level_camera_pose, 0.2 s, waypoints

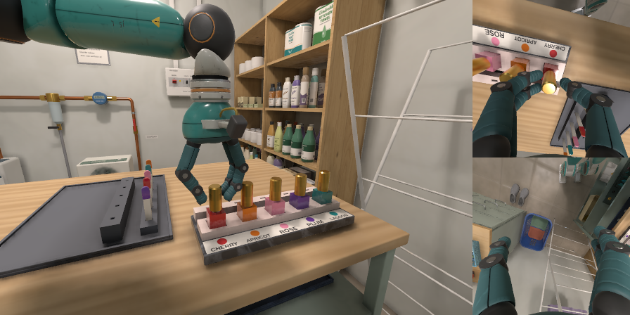R 347 -141 -130, 0 100 0, -70 0 71, 126, tips 0 -75 146, 12 74 147, -12 74 147. L -38 140 313, 0 100 1, -87 0 -50, 26, tips 0 22 145, 12 -21 147, -12 -22 146. Base. Head 45 14. Camera 236, 0 25 97, 100 0 0
R587465217500600500430500571126t500500500i500500500m500500500 L491535328500600501413500450026t500500500i500500500m500500500 B500500500 E500500

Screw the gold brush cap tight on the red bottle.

L491535328500600501444501417028t500501500 E499500
